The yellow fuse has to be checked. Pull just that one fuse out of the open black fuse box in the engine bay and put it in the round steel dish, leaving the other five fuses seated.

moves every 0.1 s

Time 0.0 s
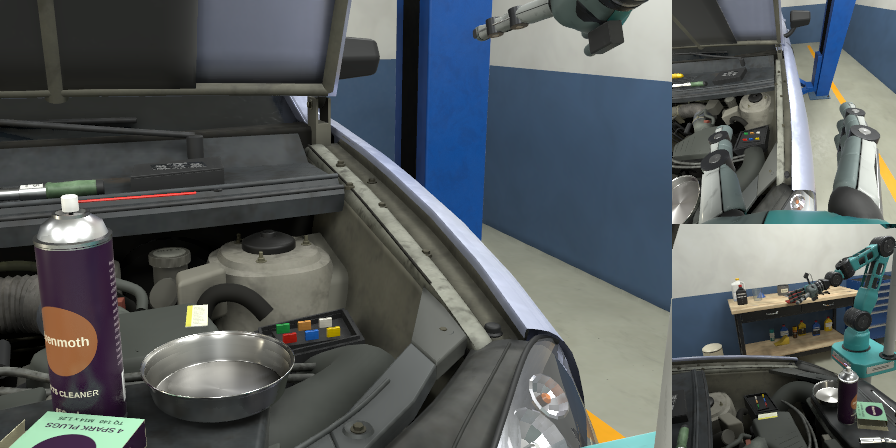C515 R555500451473534590596500529106t500436622i519562623m500562623r481562623

hold
Ri500502499r500502499
Ri500509496r500509496
Ri500512494r500512494
Ri500520488r500520488
hold
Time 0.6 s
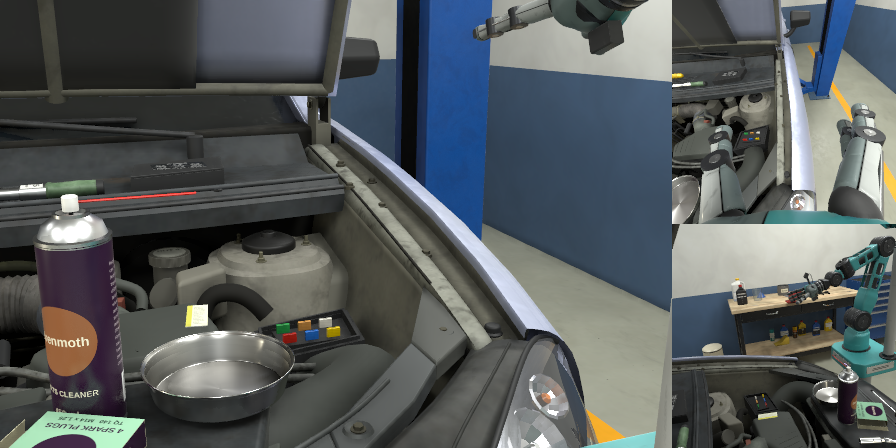C515 R555500451473534590596500529106t500436622i519574618m500562623r481574618

Ri500512491r500512491
Ri500504496r500504496
Ri500503497r500503497
hold
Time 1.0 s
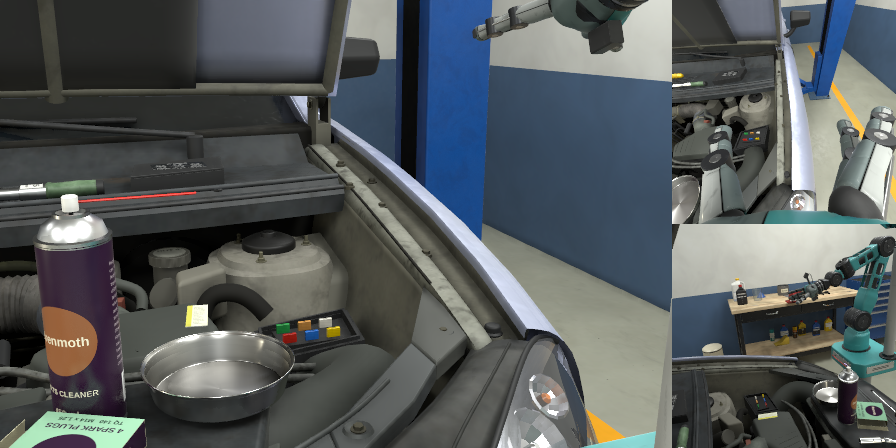C515 R555500451473534590596500529106t500436622i519584610m500562623r481584610

R496504503498499498500t500504500m500496500
R489510509495497496500t500507500m500493500
R483517514491494493500t500510500m500490500
R479523518488491490500t500511500m500490500
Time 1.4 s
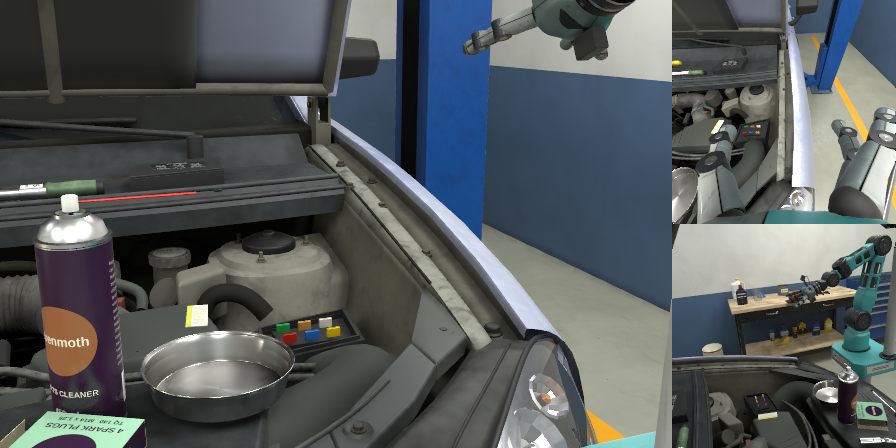C515 R550504454471543586594496534098t500442622i519586608m500555624r481586608

R475527521486488487500t500510499m500490499
R472530523484486485500t500508499m500489499
R471532523485483484500t500506500m500489500
R471532522486481485500t500506500m500489500
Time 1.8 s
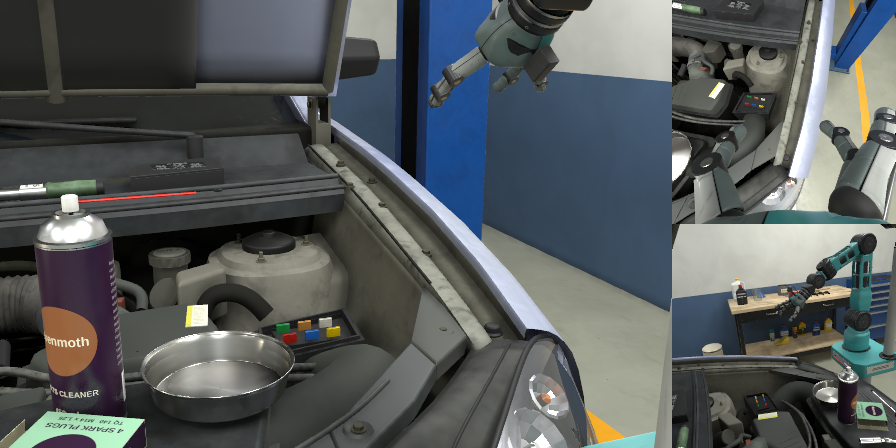C515 R538518464467567566582486555076t500452622i519586608m500543623r481586608

R472533522488480486500t500506500m500489500
R472535522491478486500t500508500m500488500
R473536522493477487500t500509500m500488500
R473537522494476489500t500509500m500488500
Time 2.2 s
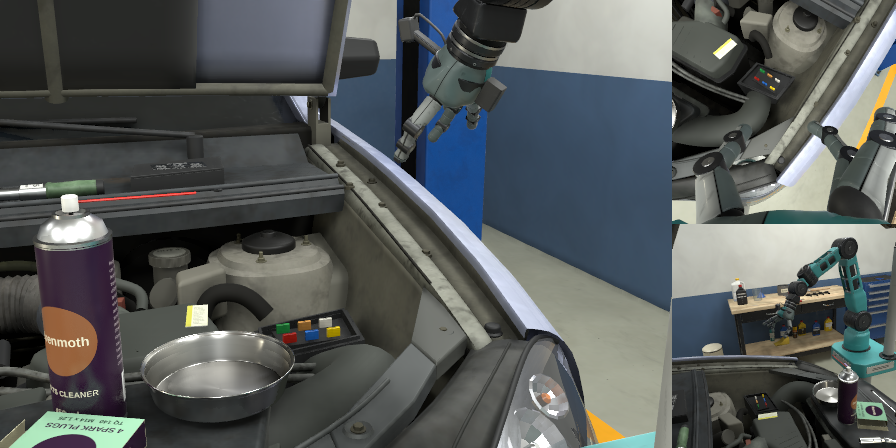C515 R526534473466583544556481580056t500459622i519586608m500530623r481586608

R474538522496475491500t500508500m500488500
R475538521498476492500t500508500m500488500
R475539520498476494500t500507500m500495500
R476540519498477496500t500509500m500495500
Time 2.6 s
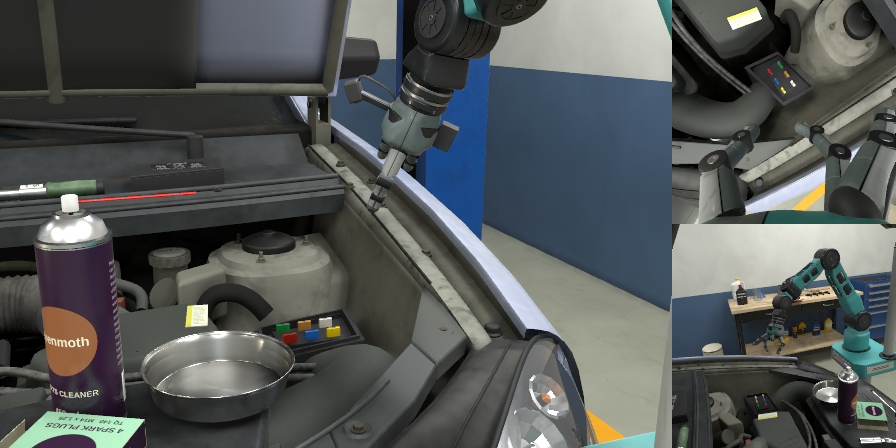C515 R514551482464590526520480596035t500467622i519586608m500517623r481586608

R478542519499478497500t500510500m500497500
R479543519499478498500t500512500
R481541517498481499500t500513500
R484540515498484500500t500505499i500499501m500492498r500499501
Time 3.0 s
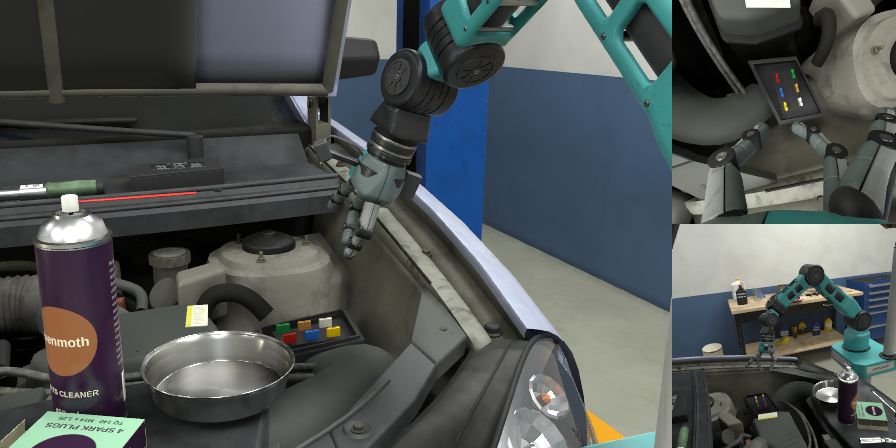C515 R505570490461592511487483598021t500478622i519586608m500514623r481586608

R488534512498487501500t500511496i500496503m500481492r500496503
R492529510498491501500t500503499i500501500m500501500r500501500
R496521506499495500500t500503500i500501499r500501499
R498514504t500500501
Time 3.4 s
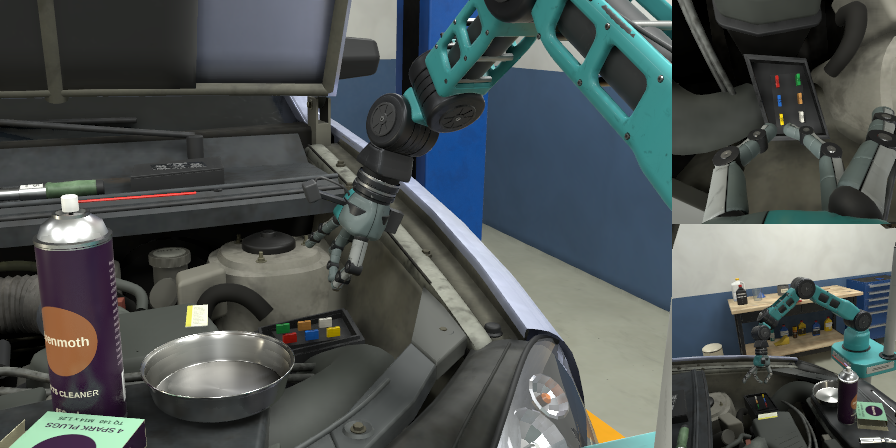C515 R501583494460592503473485595009t500485621i519585609m500509621r481585609

R498507502t500500501
R499503501
R500501500
hold
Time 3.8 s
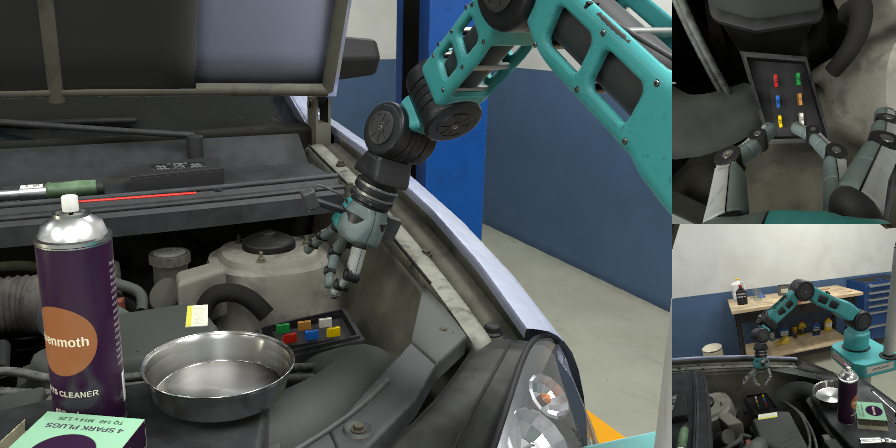C515 R500585495460592503473485595015t500485622i519586608m500514623r481586608

hold
R500501500
R500506501
R500511501
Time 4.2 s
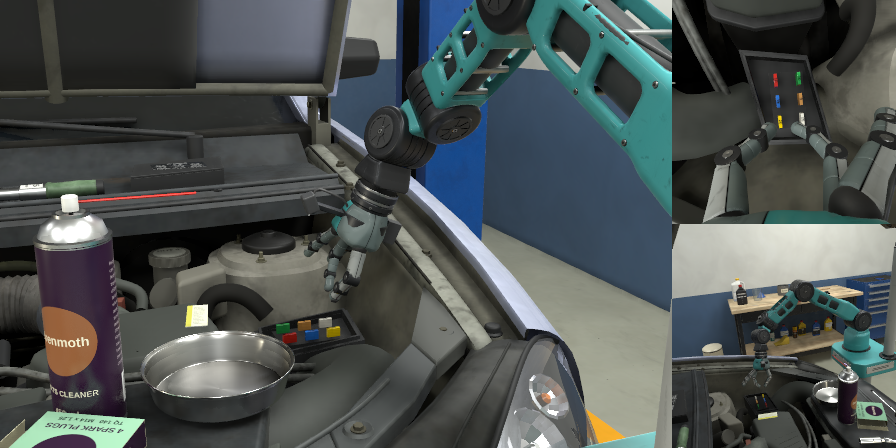C515 R500587495460592503473485595015t500485622i519586608m500514623r481586608

R501516501500501500500
R501519501
R500520501501501501500
R500519500
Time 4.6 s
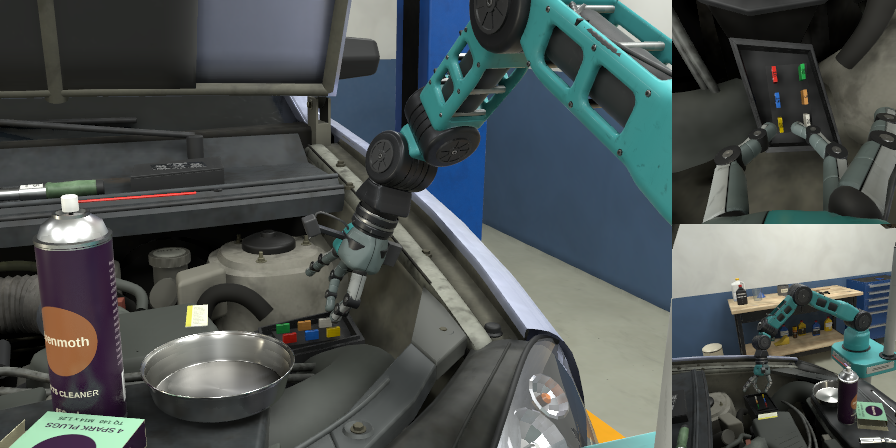C515 R500595495459591504474484595015t500485622i519586608m500514623r481586608

R500516500500500500500
R500514500
R500510500
R500506500
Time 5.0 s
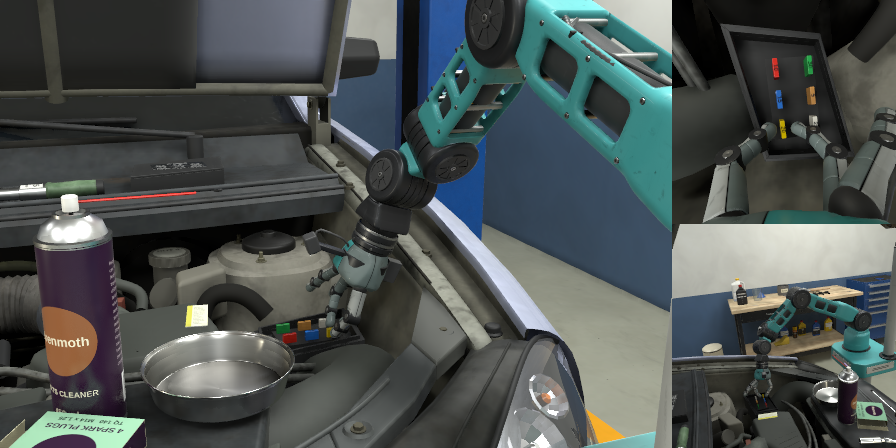C515 R500601495460591504474485595015t500485622i519586608m500514623r481586608

R500503500
R500502500
hold
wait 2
Rt500503500m500497500
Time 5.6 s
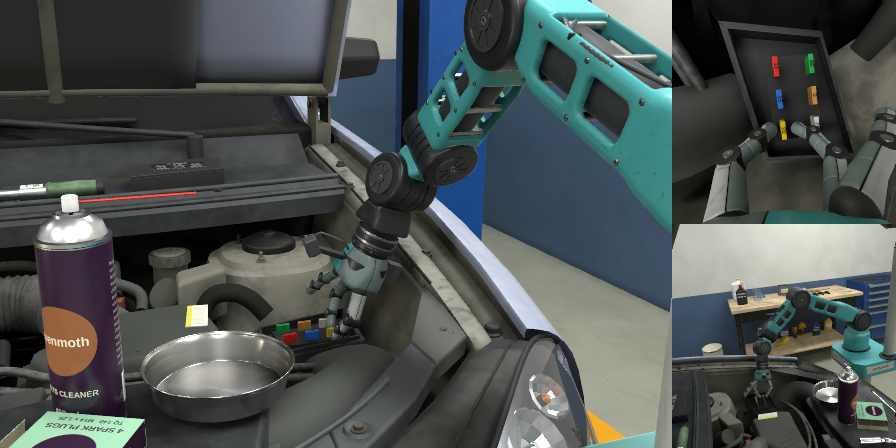C515 R500601495460591504474485595014t500485622i519586608m500514623r481586608

Rt500505500m500496500
Rm500495500
Rt500505500m500495500
Rt500505500m500495500
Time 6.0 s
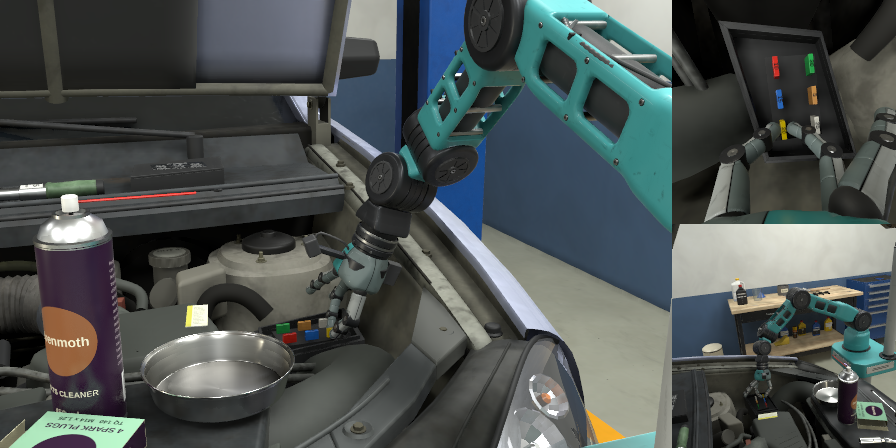C515 R501601495460591504474485595005t500489622i519586608m500509623r481586608

Rt500505500m500495500
Rt500500499m500495500
Rt500510495i500498502m500486493r500498502
Rt500520489i500496503m500473482r500496503
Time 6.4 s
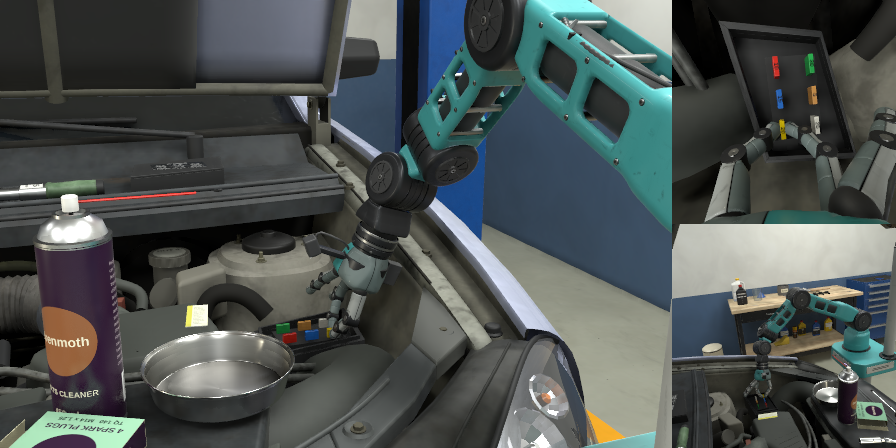C515 R501601495460591504474485595001t500490622i519585609m500505623r481585609

Rt500527483i500495504m500466472r500495504
R500499501t500527483i500495504m500468474r500495504
R500497501t500527483i500495504m500468475r500495504
R500494501i500495504r500495504
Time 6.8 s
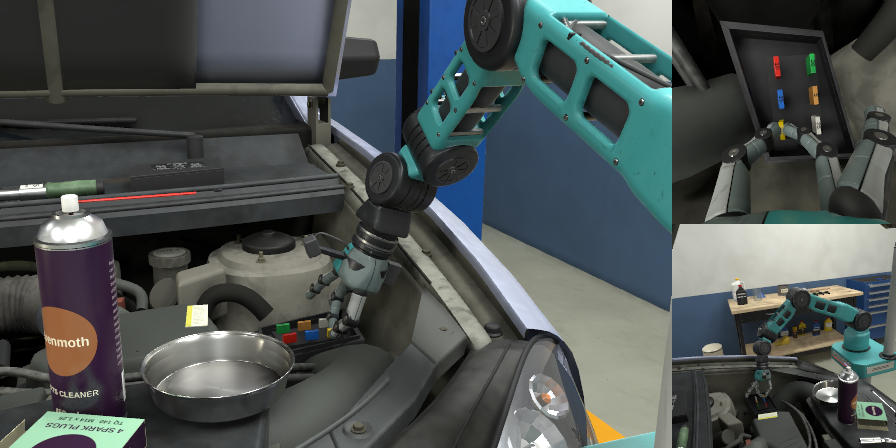C515 R501601495460592503474485595000t500490622i519580614m500504622r481579614

R500490501i500494504r500494504
R500485501i500494504r500494504
R500482500i500494503r500494503
R500484500t500525484i500494503m500467474r500494503
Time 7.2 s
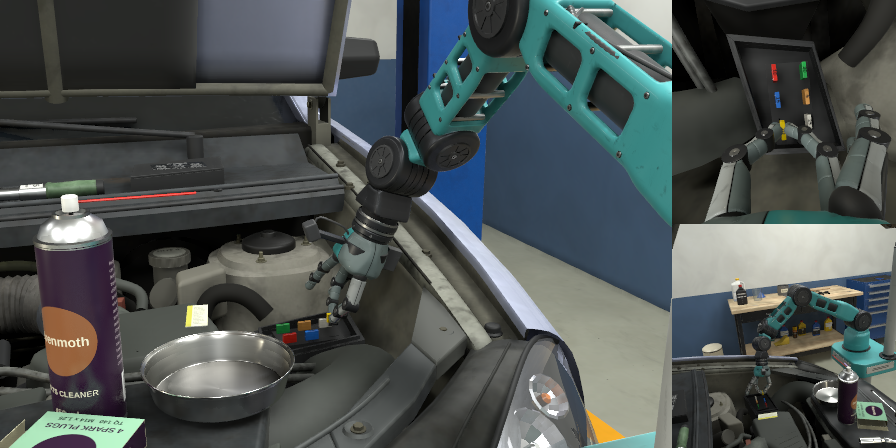C515 R500595495460591504474484595000t500492621i519573618m500505622r481573618

R500485500i500494503r500494503
R500489499
Ri500496502r500496502
R500500500
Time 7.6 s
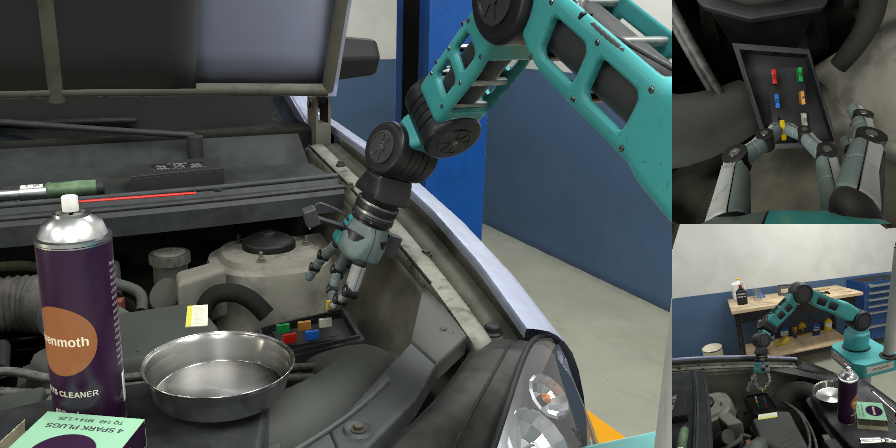C515 R500591495460591504474485595000t500492621i519568620m500505622r481568620

hold
hold
R500489497501499500500i500498501r500498501
R500478492502498500500
R500470484503497500500
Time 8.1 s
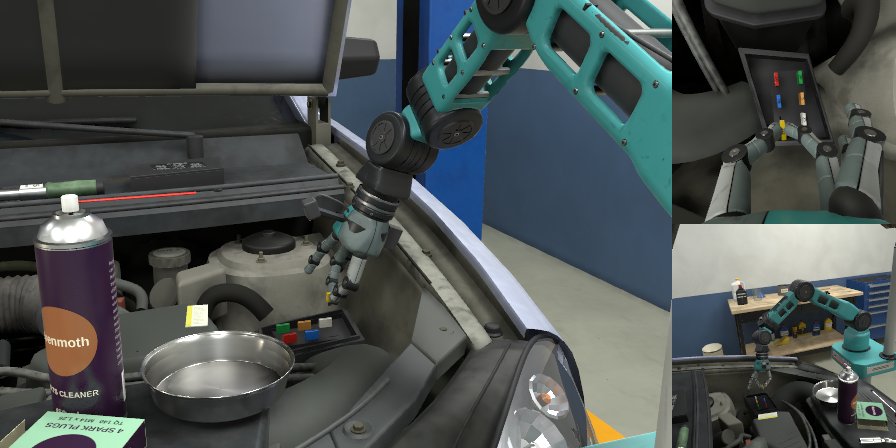C515 R500587494459591505473483595000t500492621i519566621m500505622r481566621

R501467476504495500500
R501467466506493500500
R501471458507491499500
R500475453507490499500
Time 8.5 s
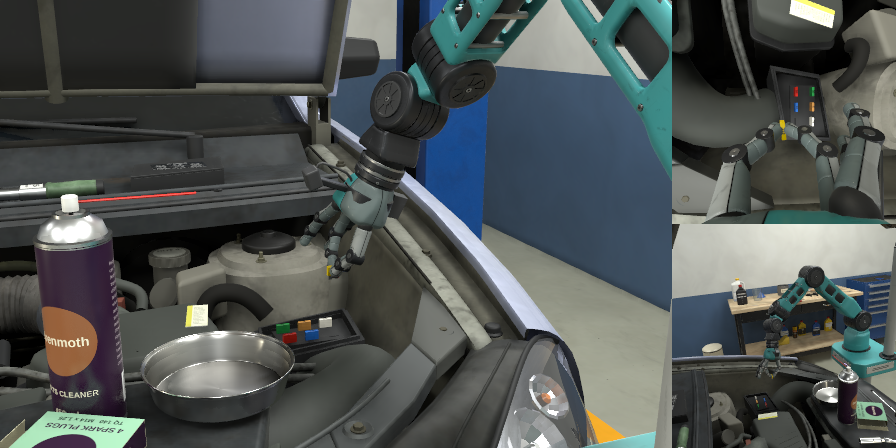C515 R501573480459591509463475590000t500492621i519565622m500505622r481565622

R500479451508490499500
R499483450508490499500
R497487449508490499500
R495490448508490499500
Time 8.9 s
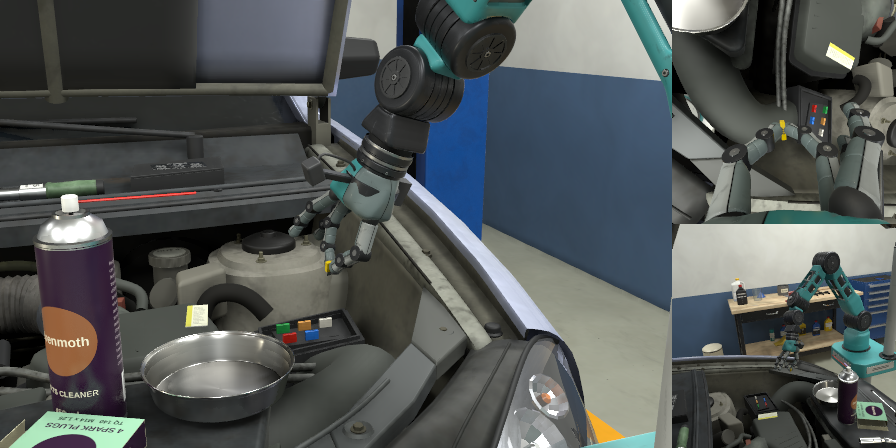C515 R500565457458590514450465579000t500492621i519565622m500505622r481565622

R493492449508491498500
R489494450508492498500
R485497450507492498500
R481501455506493498500
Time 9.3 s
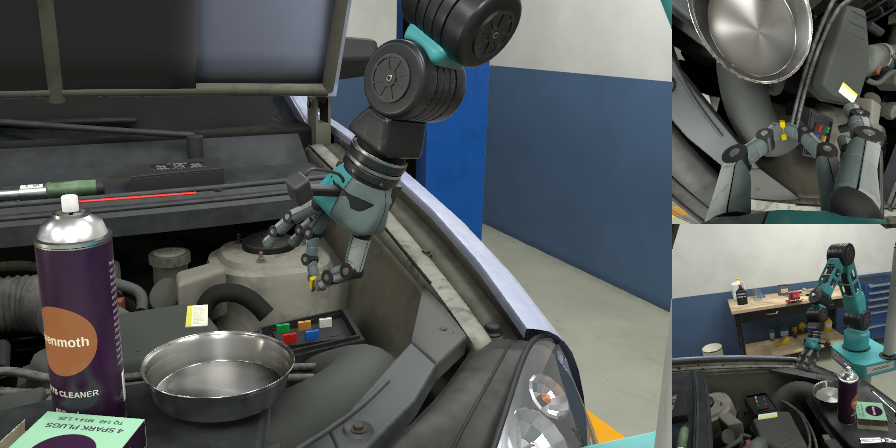C515 R495562435458589519439457567000t500492621i519565622m500505622r481565622

R478503461504494499500
R476505469
R478505481501499500500
R483505489
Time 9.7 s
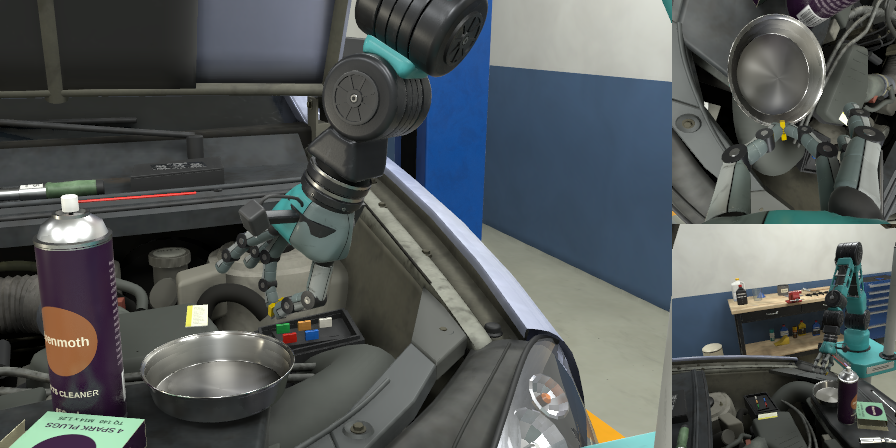C515 R485564421458588521435455561000t500492621i519565622m500505622r481565622

R489503494
R494502498
R497501500
R499500500
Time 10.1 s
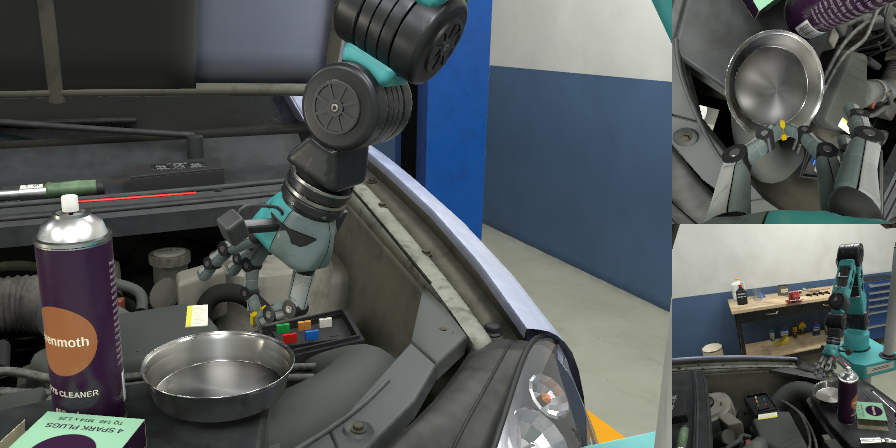C515 R482565419458588521435455561000t500492621i519565622m500505622r481565622

hold
hold
R495505501
R489511501
R485515501
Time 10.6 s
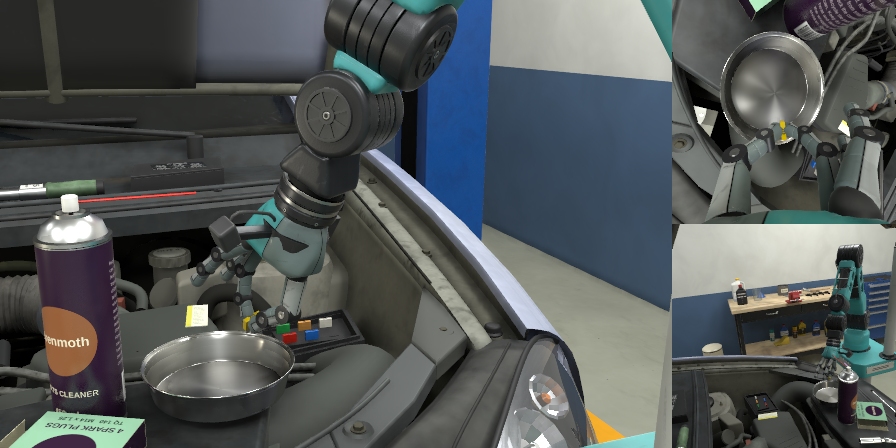C515 R479567420458588521435455561000t500492621i519565622m500505622r481565622

R484518501
R486518502
R490517501
R494515500
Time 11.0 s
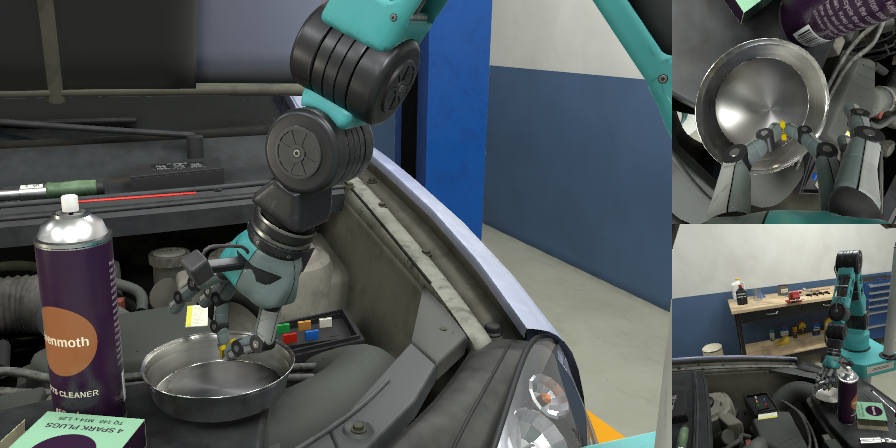C515 R473575420458588521435455561000t500492621i519565622m500505622r481565622

R496512500
R498508500
R499505500
hold
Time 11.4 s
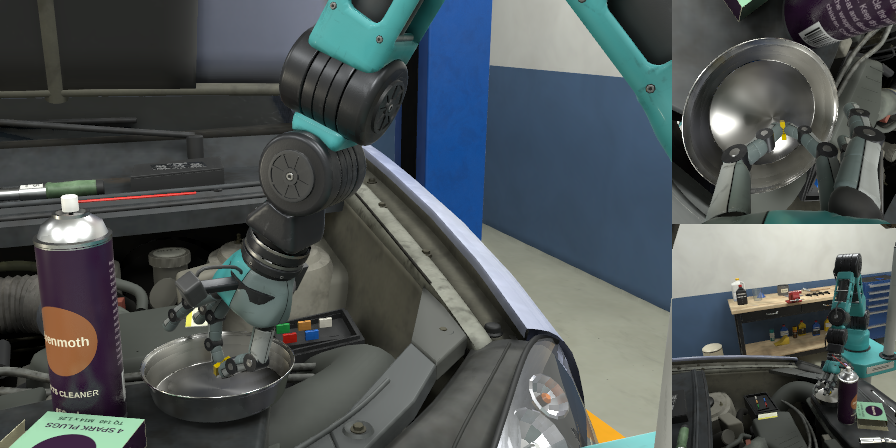C515 R472579420458588521435455561000t500492621i519565622m500505622r481565622

hold
hold
R500501501t500514493m500481489
Rt500501500m500499500
R500501500t500499500m500501500
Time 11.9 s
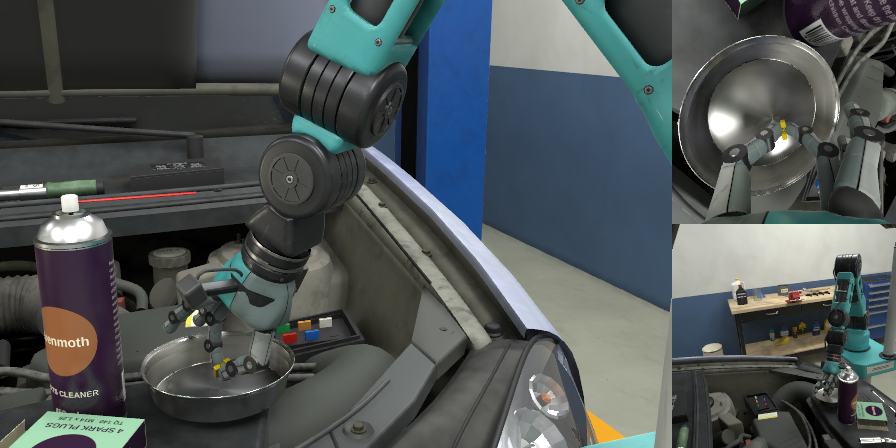C515 R472579420458588521435455561001t500491621i519565622m500507623r481565622

R501500499t500499500
R501500498t500499499m500499499
R501500499t500499499i500501499m500500499r500501499
R501499499t500495499i500503499m500504499r500503499
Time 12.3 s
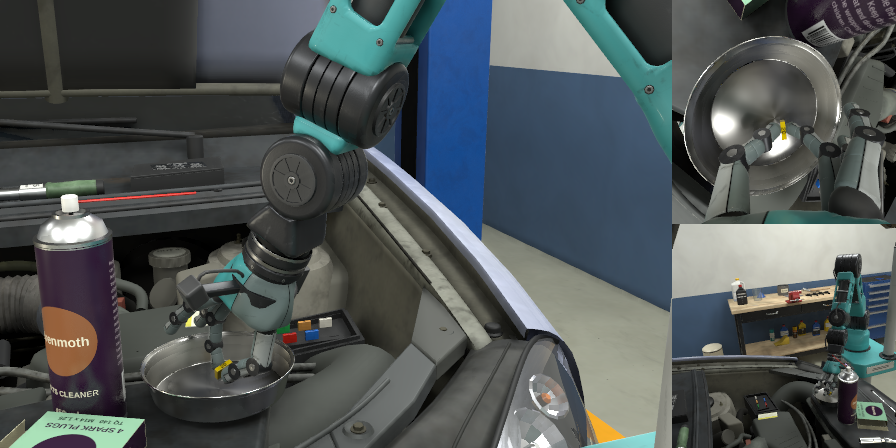C515 R473579420458588521435455561004t500489621i519565621m500508623r481565621

R501498499t500490500i500512494m500510500r500512494
R501497499t500487500i500513493m500513500r500513493
R502496499t500487501i500511493m500514501r500511493
R502493500t500487501i500511492m500513501r500511492
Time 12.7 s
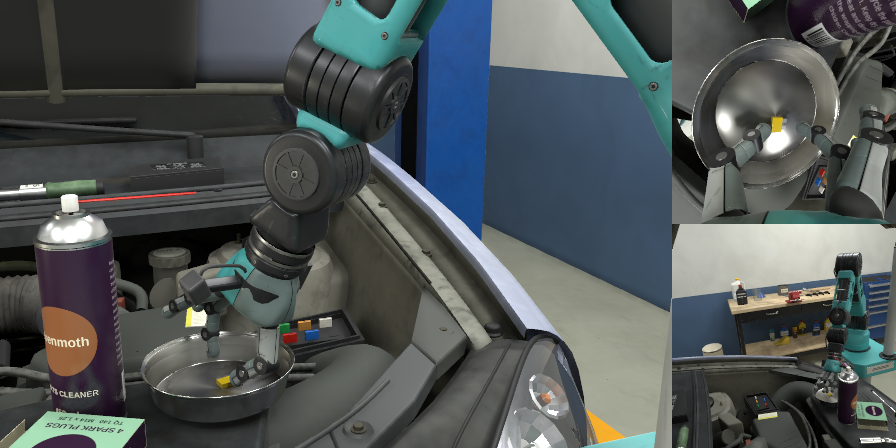C515 R473578419458588521435455561029t500477621i519578615m500521623r481578615

R502490501t500487500m500512500
R506487502t500488500i500506495m500511500r500506495
R511484503t500492500i500503497m500508500r500503497
R516480505
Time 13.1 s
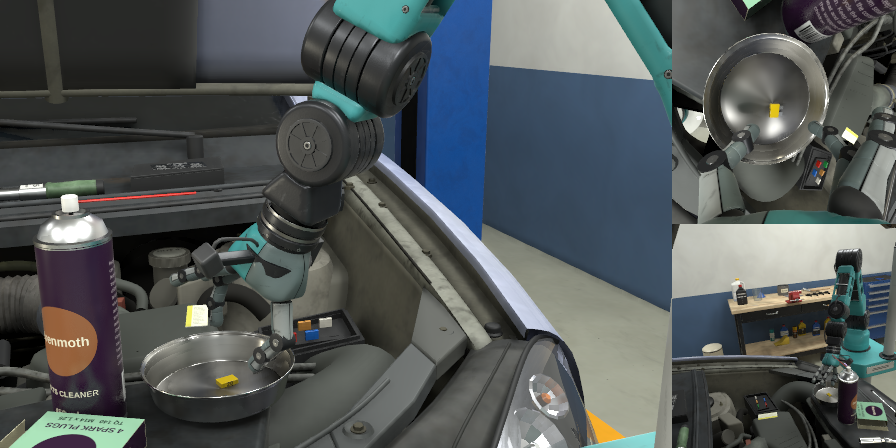C515 R477571421458588521435455561052t500466622i519585609m500532623r481585609

R521478507
R524478507
R525477507
R522479506
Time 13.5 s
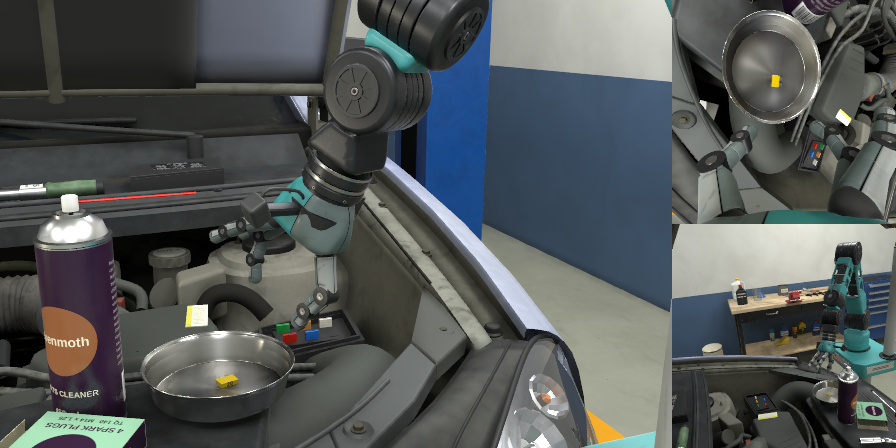C515 R487561424458588521435455561054t500465622i519586608m500534623r481586608

R518483505
R513486503
R509489502
R505495501
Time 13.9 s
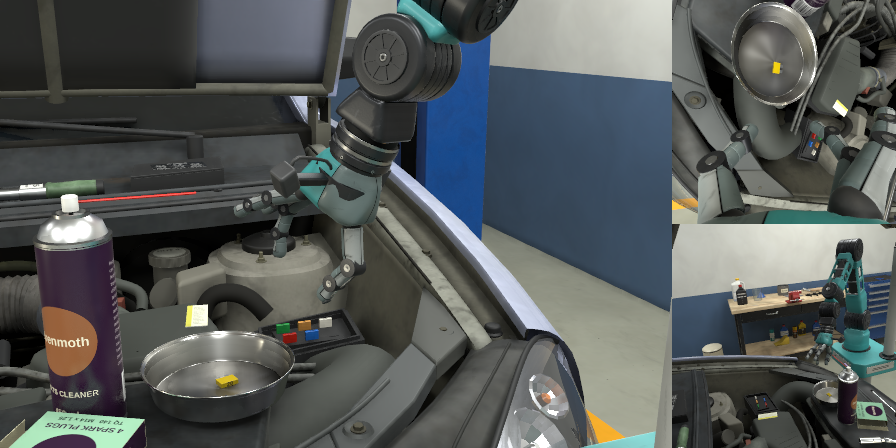C515 R493555425458588521435455561054t500465622i519586608m500534623r481586608

hold
hold
hold
hold
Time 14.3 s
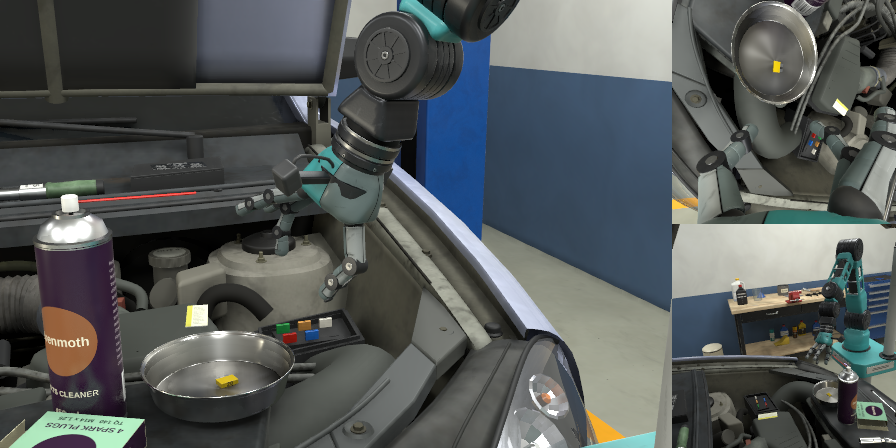C515 R493555425458588521435455561054t500465622i519586608m500534623r481586608

hold
hold
hold
